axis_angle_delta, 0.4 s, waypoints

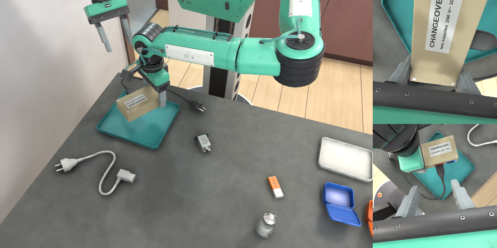R 473 -134 245, 24 41 -88, 86 -51 -1, 58. L 487 -18 94, 0 -1 -100, -45 -89 1, 72. Camera 1025 368 745, -57 -29 -77, -45 89 0

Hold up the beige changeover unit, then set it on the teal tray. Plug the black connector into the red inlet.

right position: -2.7 -4.8 5.4; rotation: 0.72 -0.39 0.57 0.3
left position: -0.5 -2.4 -6.4; rotation: 0.08 0.09 0.99 2.2; gripper: 6.2
